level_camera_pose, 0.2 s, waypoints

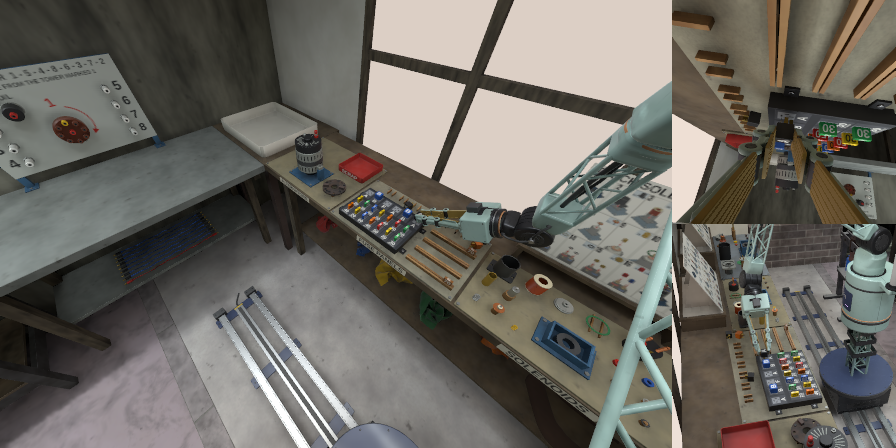R 342 648 623, -60 52 61, -72 0 -70, 26. Base. Camera 711, 0 74 67, 100 0 0
R586662406440552561428500430026 B500500500

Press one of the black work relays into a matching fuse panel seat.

R585662406441552561428500430001
